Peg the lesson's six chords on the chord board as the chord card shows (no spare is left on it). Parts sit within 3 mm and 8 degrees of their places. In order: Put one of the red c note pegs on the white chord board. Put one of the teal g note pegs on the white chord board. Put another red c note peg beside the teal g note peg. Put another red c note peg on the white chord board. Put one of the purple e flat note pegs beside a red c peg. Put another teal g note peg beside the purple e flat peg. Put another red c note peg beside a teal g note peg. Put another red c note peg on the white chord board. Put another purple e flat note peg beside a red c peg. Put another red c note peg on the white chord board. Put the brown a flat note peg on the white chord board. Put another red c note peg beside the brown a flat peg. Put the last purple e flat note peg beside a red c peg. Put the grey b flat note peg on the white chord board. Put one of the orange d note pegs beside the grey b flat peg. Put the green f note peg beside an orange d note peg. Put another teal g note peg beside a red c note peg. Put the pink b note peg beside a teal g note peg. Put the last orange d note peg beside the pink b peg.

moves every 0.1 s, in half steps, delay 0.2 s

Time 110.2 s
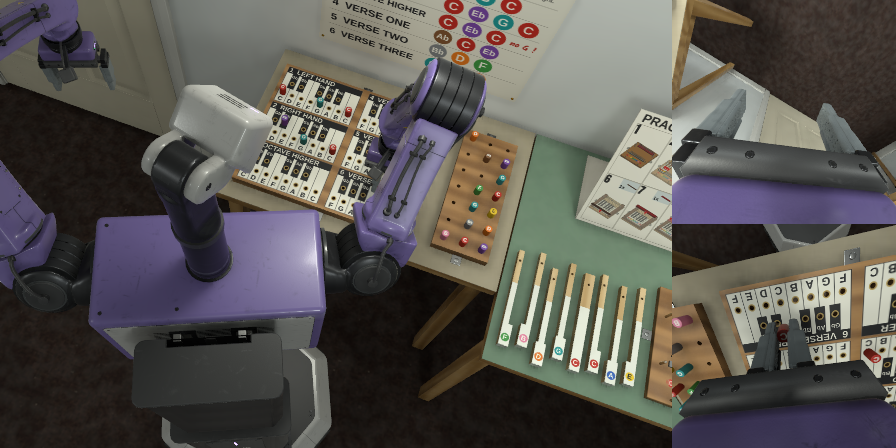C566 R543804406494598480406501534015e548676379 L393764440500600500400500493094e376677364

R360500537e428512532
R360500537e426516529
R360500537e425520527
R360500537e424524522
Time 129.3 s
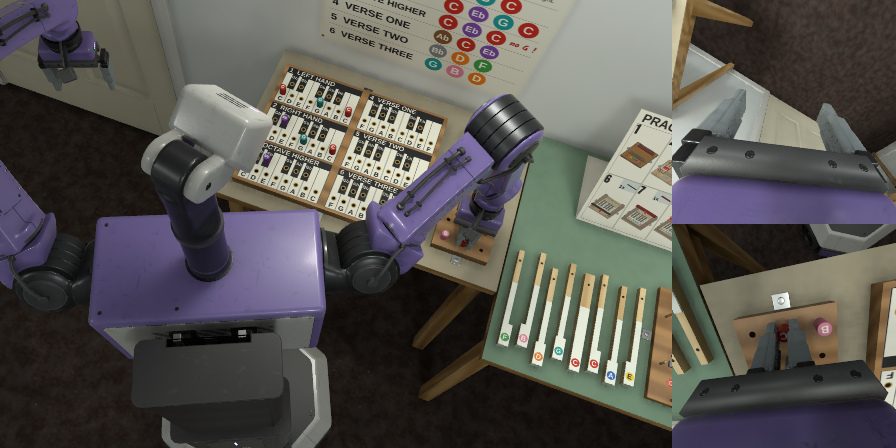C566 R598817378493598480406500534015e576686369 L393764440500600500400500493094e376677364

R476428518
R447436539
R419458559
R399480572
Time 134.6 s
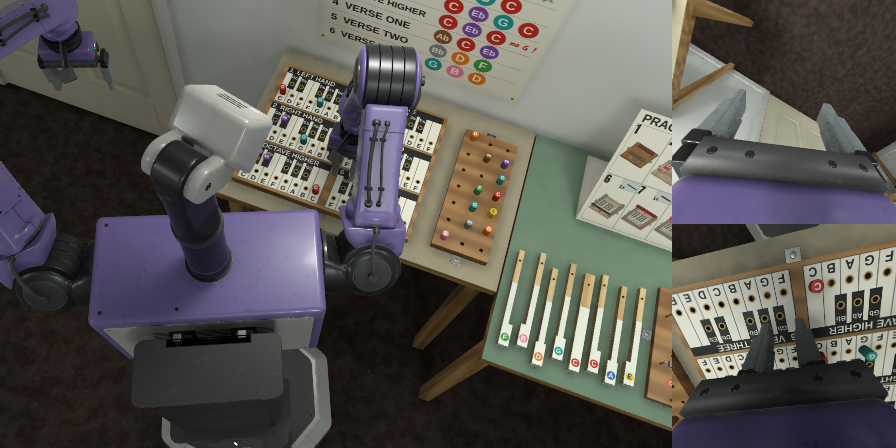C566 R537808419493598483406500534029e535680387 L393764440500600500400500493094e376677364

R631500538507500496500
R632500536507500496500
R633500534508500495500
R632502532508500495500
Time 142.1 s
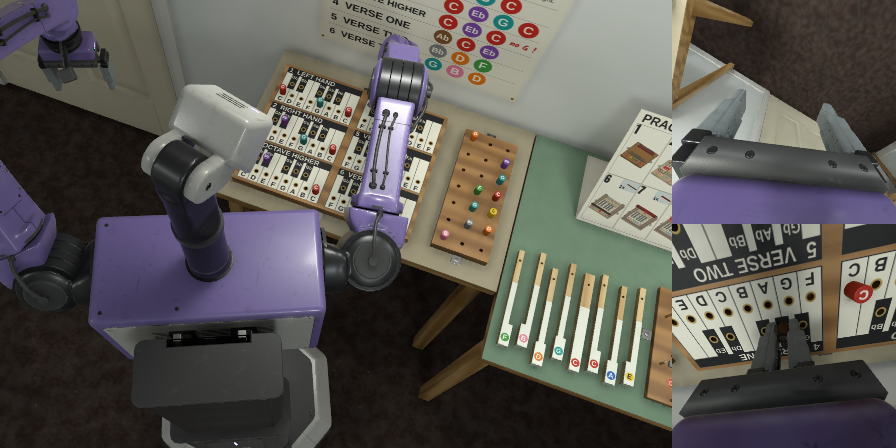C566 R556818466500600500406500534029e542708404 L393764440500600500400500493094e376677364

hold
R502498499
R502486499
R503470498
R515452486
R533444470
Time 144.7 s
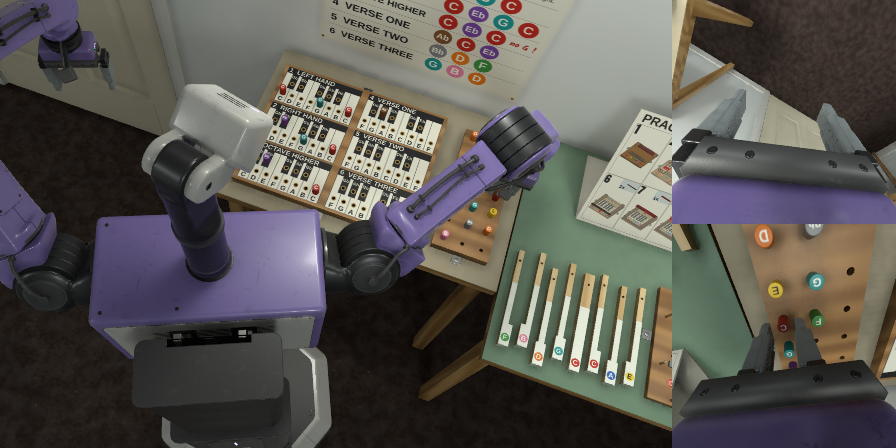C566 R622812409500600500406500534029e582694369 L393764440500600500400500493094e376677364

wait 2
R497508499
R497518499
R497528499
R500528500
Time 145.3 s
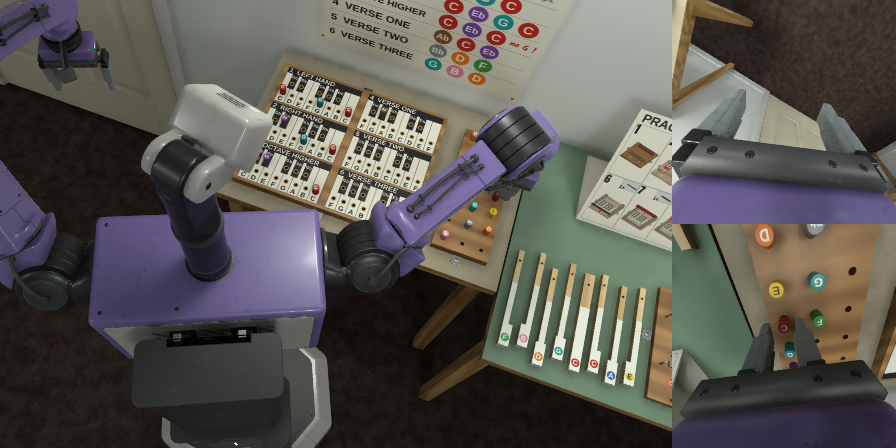C566 R621813408500600500406500534029e582694370 L393764440500600500400500493094e376677364

R500524500
R501516502
R500508500
hold
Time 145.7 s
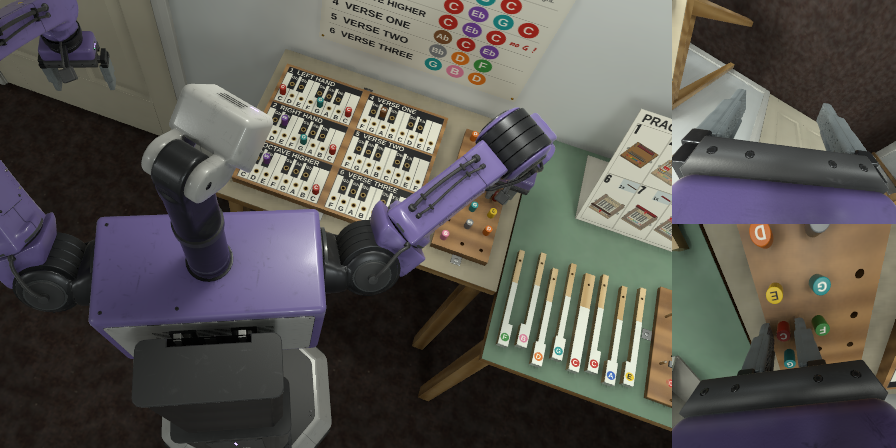C566 R621817409500600500406500534029e584697371 L393764440500600500400500493094e376677364

hold
R500500500500500500479
hold
hold
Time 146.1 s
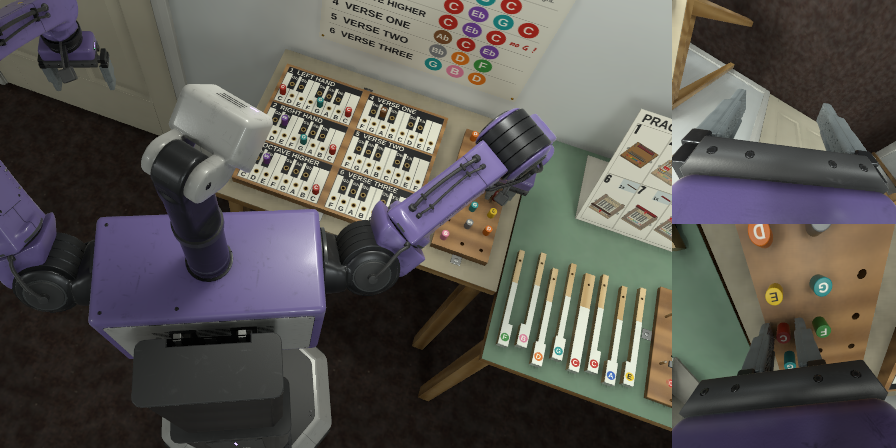C566 R621817408500600500406500534016e584697371 L393764440500600500400500493094e376677364

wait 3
R500484500
R498466501
R489440509
R474428519
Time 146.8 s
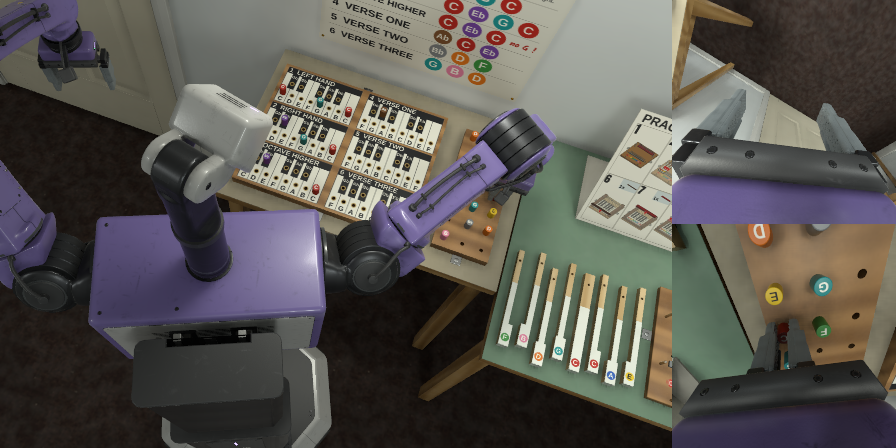C566 R621816409500600500406500534015e583696370 L393764440500600500400500493094e376677364

R448438541
R421460562500500500500
R403482579
R396494586
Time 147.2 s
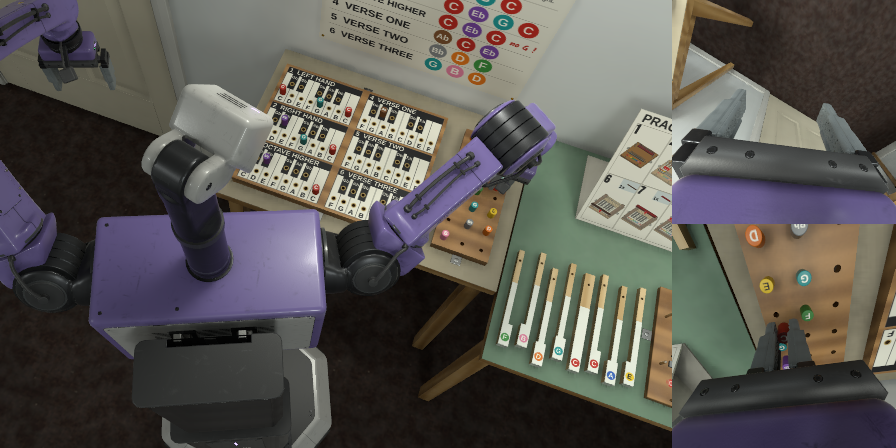C566 R614805414500600500406500535015e576688372 L393764440500600500400500493094e376677364

R394498587
R394500587
R393500585
R393500585
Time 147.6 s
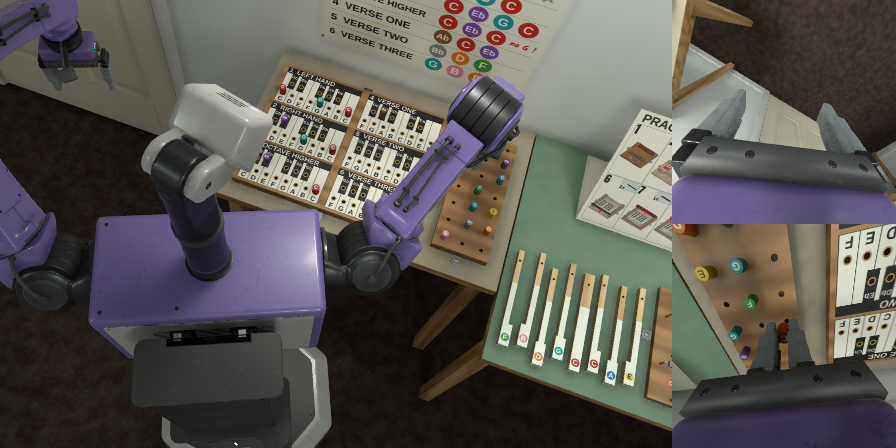C566 R598804427501600500406501534015e566687381 L393764440500600500400500493094e376677364

R395500584
R399502583
R408516575
R421532562
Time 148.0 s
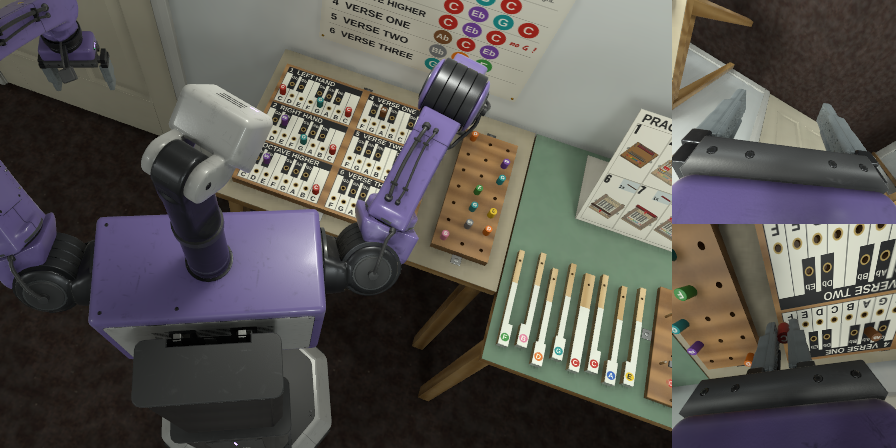C566 R580804442500600500406501535015e555689389 L393764440500600500400500493094e376677364

R449542540
R475542521
R494528506
hold
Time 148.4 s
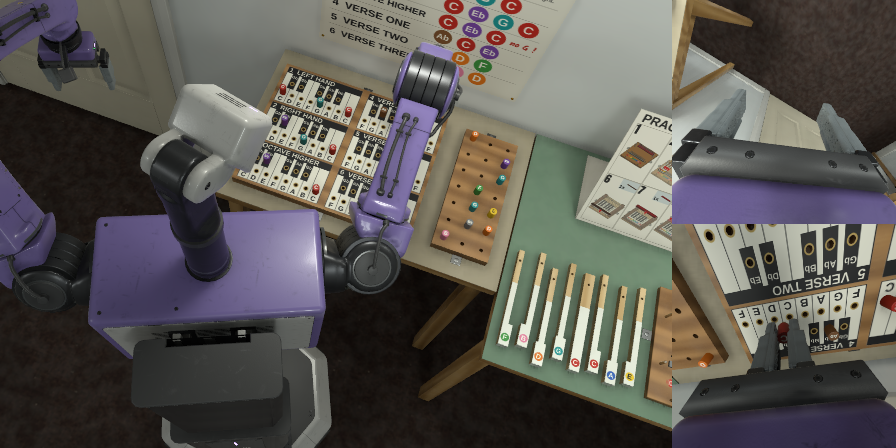C566 R567809452500600499406501534015e549696396 L393764440500600500400500493094e376677364

hold
R500500500
hold
hold
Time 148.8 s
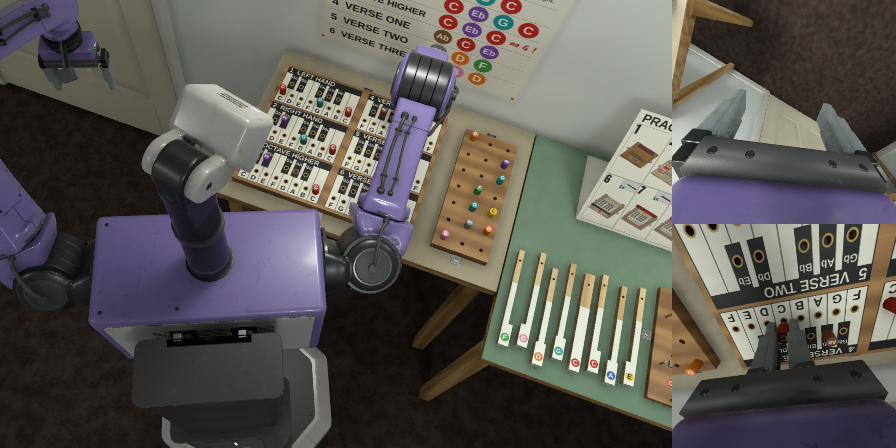C566 R567812452500600500406500534015e550697397 L393764440500600500400500493094e376677364

R500504500
R502508499
R500510500
R500512500
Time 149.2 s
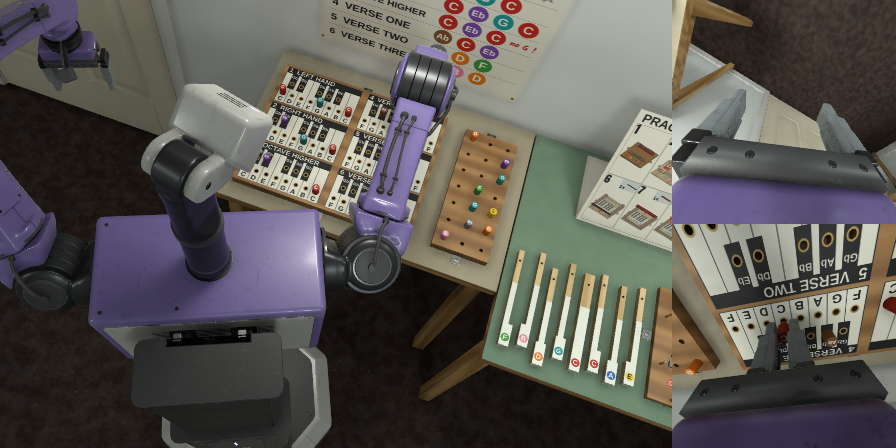C566 R567813452500600500406500534015e550697397 L393764440500600500400500493094e376677364

R500512500
R500514500
R500512500
R501516502
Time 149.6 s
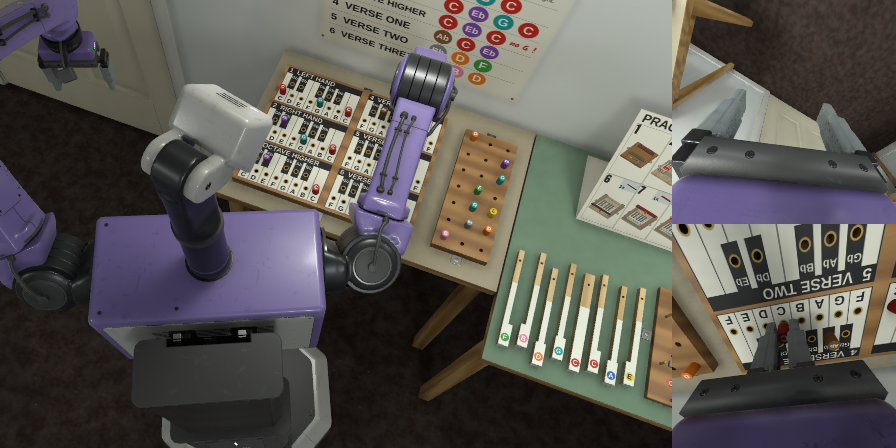C566 R567815452500600500406500534015e550699398 L393764440500600500400500493094e376677364

R501514502
R501512502
R501508502
hold
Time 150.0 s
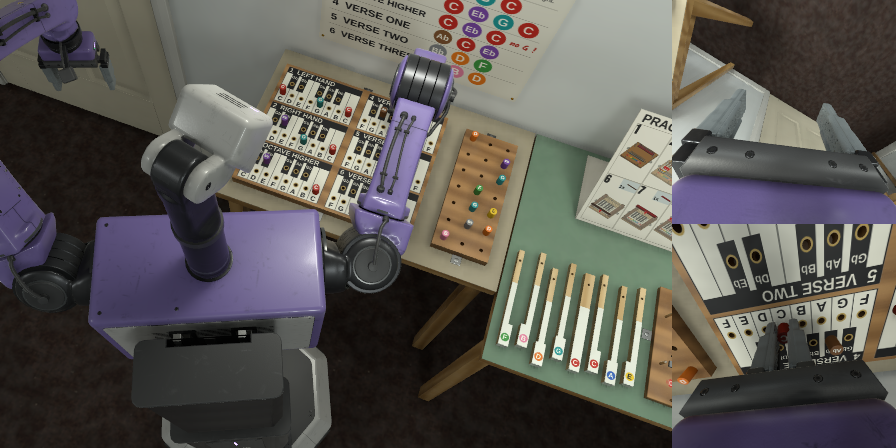C566 R567817452500600500406500534015e550700398 L393764440500600500400500493094e376677364

hold
hold
R501500502500500500514
hold
hold
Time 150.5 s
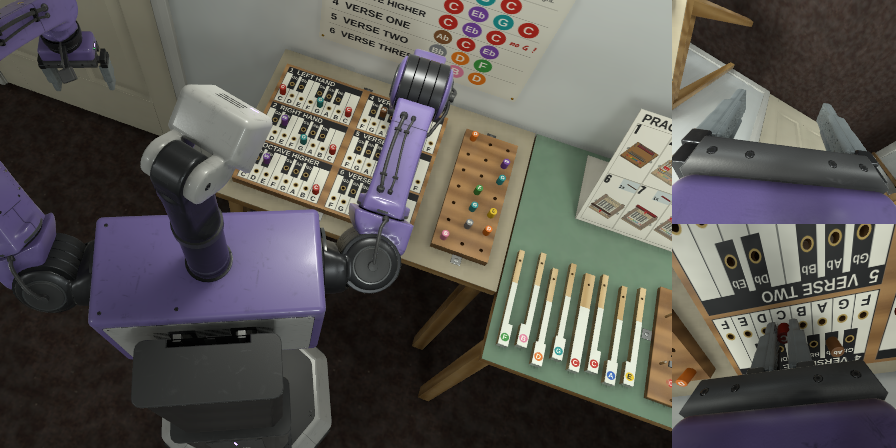C566 R567817452500600500406500534029e550701398 L393764440500600500400500493094e376677364

hold
R499492498
R499476498
R511460495
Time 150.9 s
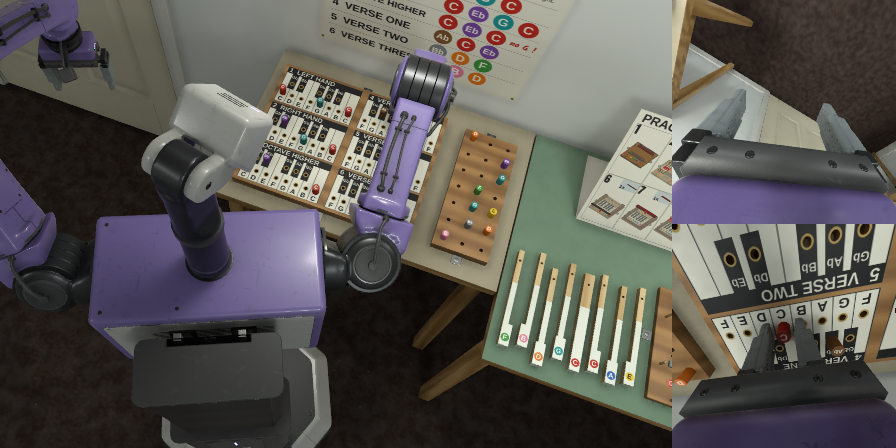C566 R567818453500600500406500534029e550701398 L393764440500600500400500493094e376677364

R533446488
R565452475
R597468466
R620488457500500500500
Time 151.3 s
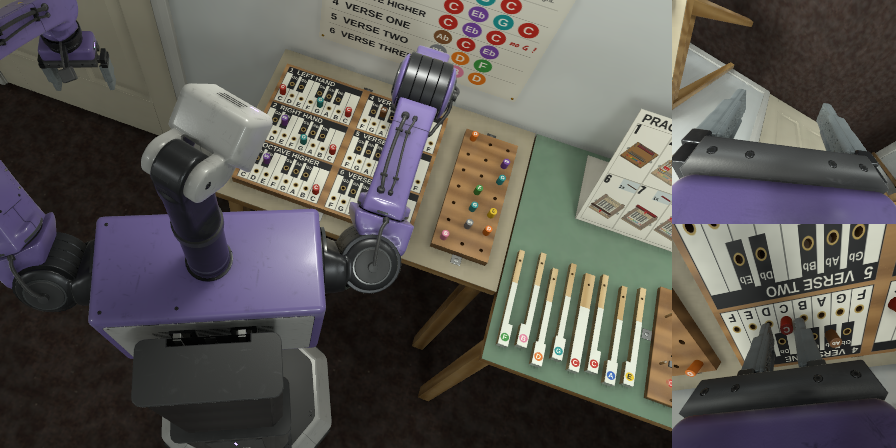C566 R570811452500600500406500534029e552695395 L393764440500600500400500493094e376677364

R631498457
R633500455
R632500454
R632500454
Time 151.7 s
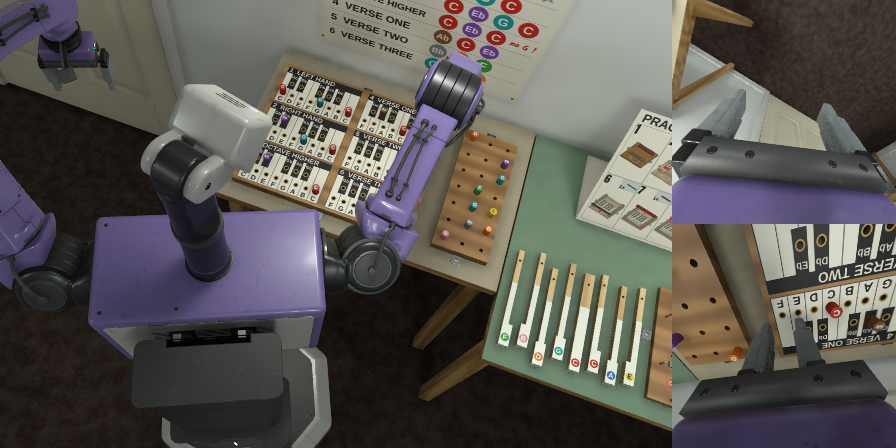C566 R593808444500600500406500534029e564696389 L393764440500600500400500493094e376677364

R632500454
R627500457
R616504459
R596510467
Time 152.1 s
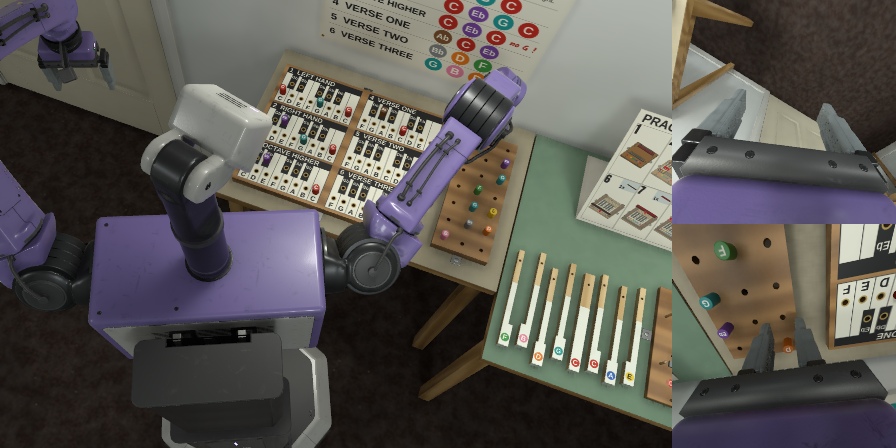C566 R616808436500600500406500534029e576701383 L393764440500600500400500493094e376677364

R564520478
R535520487
R513514494
hold
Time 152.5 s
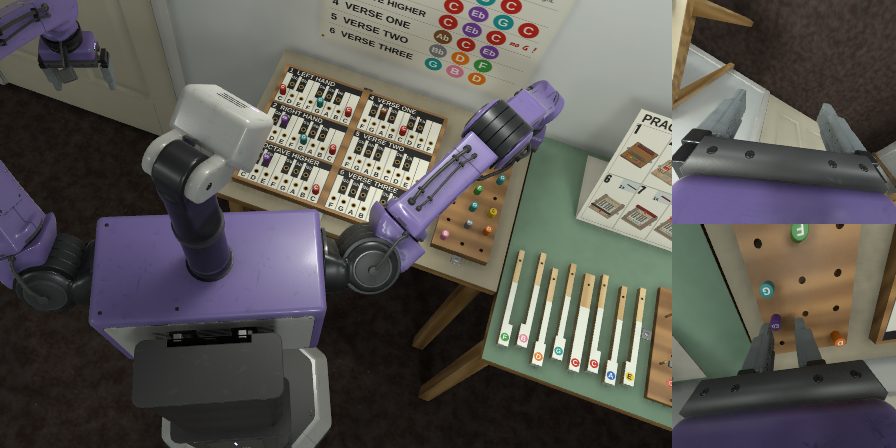C566 R629811431500600500406500534029e582708381 L393764440500600500400500493094e376677364

R500500500
hold
hold
R500510500
R500520500
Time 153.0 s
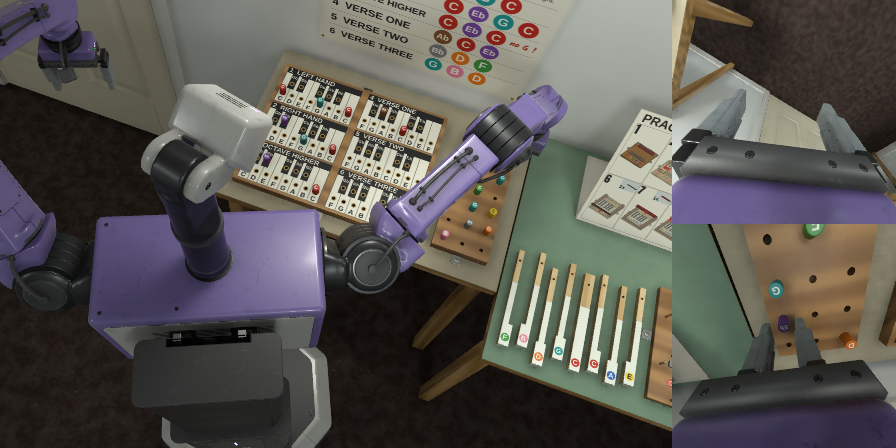C566 R630811431500600500406500534029e582708381 L393764440500600500400500493094e376677364

R500530500
R500530500
R500524500
R500516500
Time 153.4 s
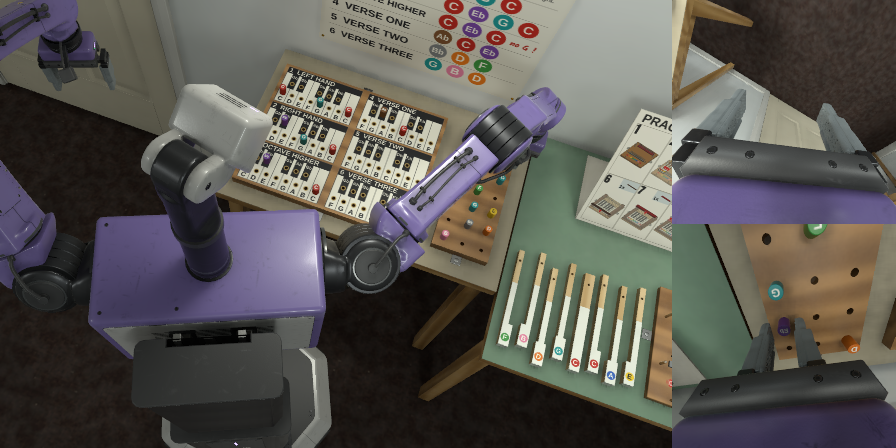C566 R630815431500600500406500534029e583711381 L393764440500600500400500493094e376677364

R500508500
hold
hold
R500500500500500500479
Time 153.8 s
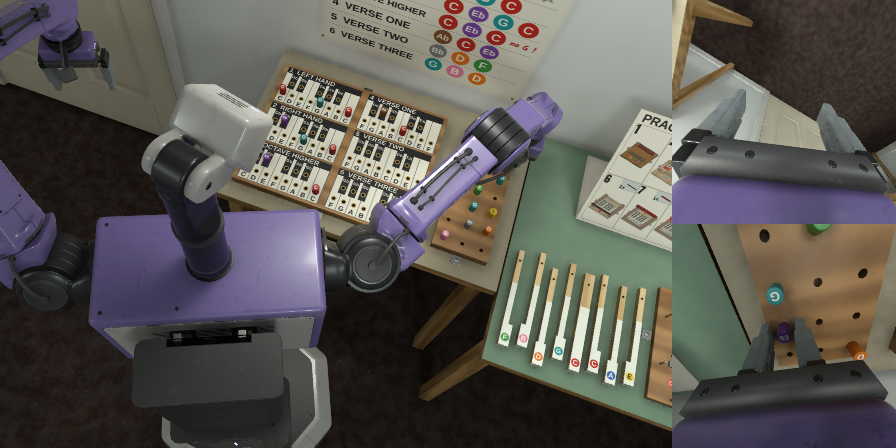C566 R630818431500600500406500534029e583713382 L393764440500600500400500493094e376677364

hold
hold
hold
hold
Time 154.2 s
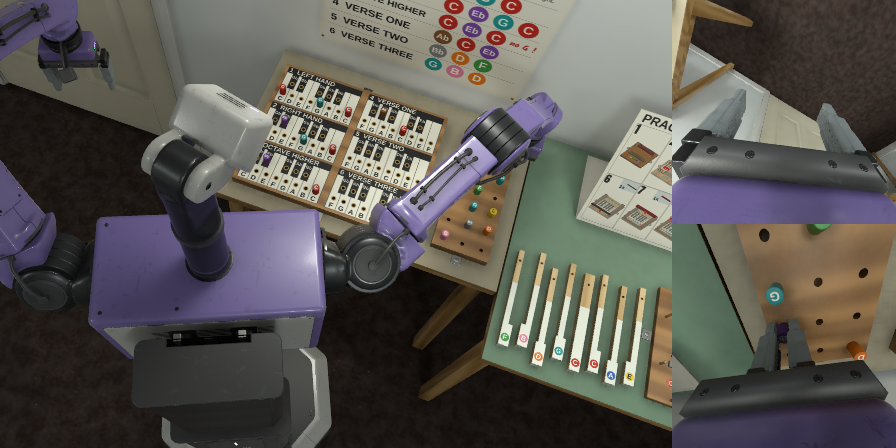C566 R630818431500600500406500534015e583713382 L393764440500600500400500493094e376677364

hold
R500484500
R498466501
R487442506
R473428513
R441436530
R412456544
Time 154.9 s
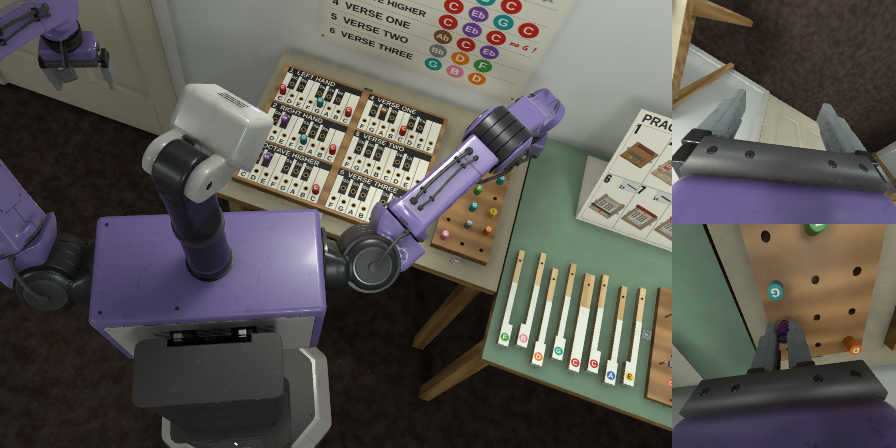C566 R628810432500600501406500534015e582707381 L393764440500600500400500493094e376677364

R389482557
R382494561
R381500562
R380500560
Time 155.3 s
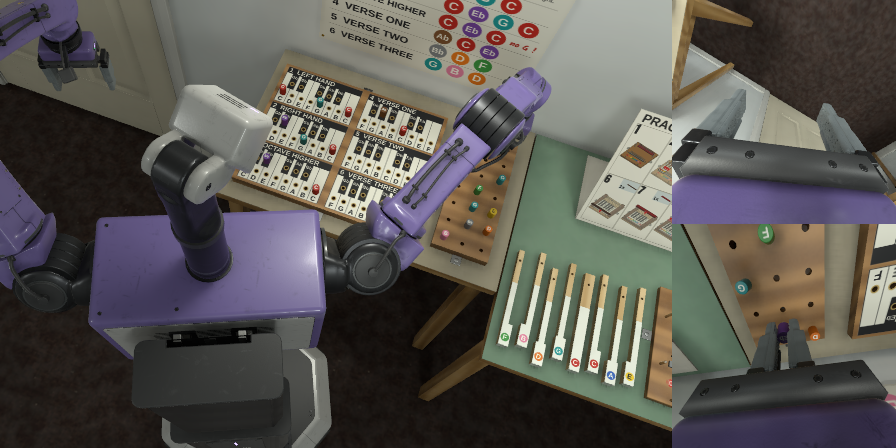C566 R612804441501600500406500534015e573699385 L393764440500600500400500493094e376677364

R380500560
R381504559
R395516555
R413532546
